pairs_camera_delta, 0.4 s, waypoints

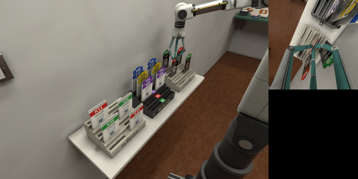R 275 -209 1084, 3 81 58, -76 -36 54, 7, tips 0 -9 200, 9 5 199, -9 6 199. Base. Camera 698, 0 -80 -60

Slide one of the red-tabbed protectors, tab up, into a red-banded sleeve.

position x=+2 y=+1 z=-2 rotation rx=+0.7 ry=-0.4 rz=+0.5 grip=-7 thumb thumb_x=+0 thumb_y=+1 thumb_z=-1 index index_x=-1 index_y=+0 index_z=+0 middle middle_x=+5 middle_y=-3 middle_z=+0 | base forward=+0 left=+0 turn_left=+0.0
